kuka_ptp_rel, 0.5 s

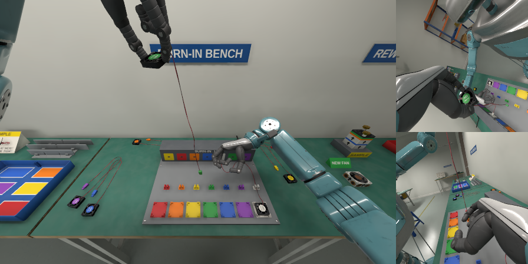R joints 60 25 -37 75 108 -95 -7, 455 -90 140, -75 34 -57, 41 91 0, 14, tips 18 26 107, 18 67 108, 6 43 74. L joints 117 23 -47 75 119 -101 -46, 442 74 487, 25 -18 -95, 42 90 -6, 24, tips 14 -16 124, 16 -66 126, 6 -45 63. Torso joints 256. Base. Head 0 37. Camera 176 0 516, 80 0 -60, 0 -100 0

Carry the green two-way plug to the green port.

R: PTP_REL {A1 -1.18, A2 -1.70, A3 -0.98, A4 -1.57, A5 -1.66, A6 1.48, A7 -1.91}
R: GRIP(14.1)
L: PTP_REL {A1 0.36, A2 -5.39, A3 2.85, A4 2.75, A5 4.34, A6 0.23, A7 -0.51}
L: GRIP(9.4)
